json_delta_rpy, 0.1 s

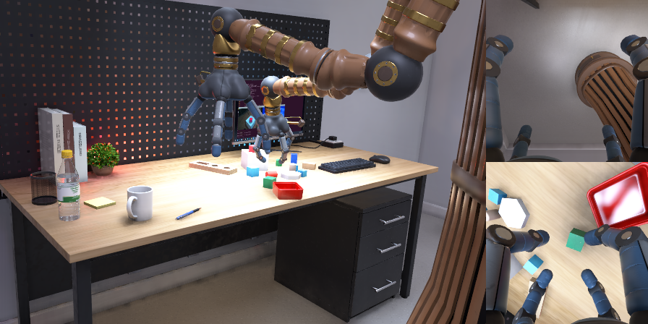R 469 -682 888, -8 -28 -96, 81 54 -23, 78, tips 0 -50 179, 48 0 179, 0 48 179, -48 0 179. L 587 -29 1057, 0 0 -100, 0 -100 0, 195, tips 0 110 179, 110 0 179, 0 -110 179, -110 0 179. Camera 434 1102 1279, 9 -97 -23, -99 -10 5

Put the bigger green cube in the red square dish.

{"right": {"position": {"x": -0.9, "y": -5.9, "z": -7.8}, "rotation": {"roll": -0.8, "pitch": -0.2, "yaw": -1.7}}}
